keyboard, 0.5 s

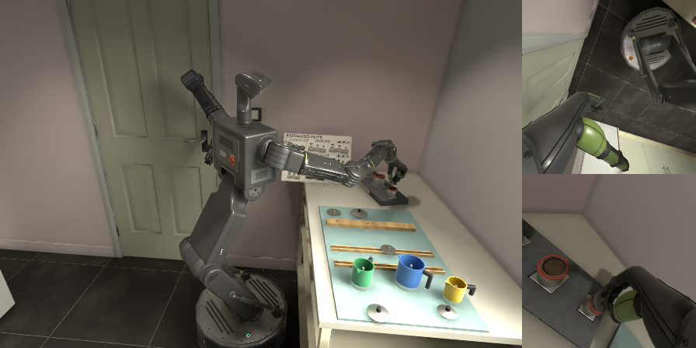R 682 665 1383, 0 100 1, 96 0 27, 1, tips 15 39 124, 24 58 126, 6 52 125, -10 43 56, -22 42 51. L -280 623 1577, -51 30 -81, -3 -94 -33, 96, tips 15 12 123, 21 -106 124, 4 -106 125, -13 -107 122, -28 -104 102. Base. Camera 785, 1 42 91, 100 -2 0

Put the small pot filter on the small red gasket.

R> d2 f15 s4 x1
